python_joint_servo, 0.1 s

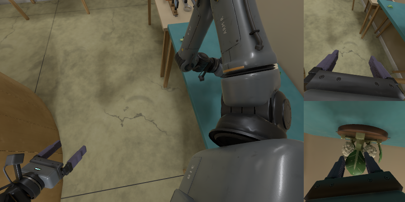R joints -51 139 -23 127 -74 12 -96, 29 -599 101, -83 -46 -31, 54 -78 -32, 59. L joints 48 45 -39 119 -71 -4 -103, 463 68 126, 20 -72 -66, -94 -33 7, 94. Torso joints 318. Base. Camera 190 -52 609, 21 -36 -91, -87 -50 0
right.servo_j([-0.886, 2.426, -0.404, 2.221, -1.291, 0.215, -1.680])
right.gripper.move(0.059)
left.servo_j([0.842, 0.792, -0.688, 2.078, -1.243, -0.066, -1.792])
left.gripper.move(0.094)
torso.move(0.318)
base.move(0.000, 0.000, 0.000)

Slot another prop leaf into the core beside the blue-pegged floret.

right.servo_j([-0.891, 2.415, -0.417, 2.212, -1.282, 0.198, -1.686])
right.gripper.move(0.058)
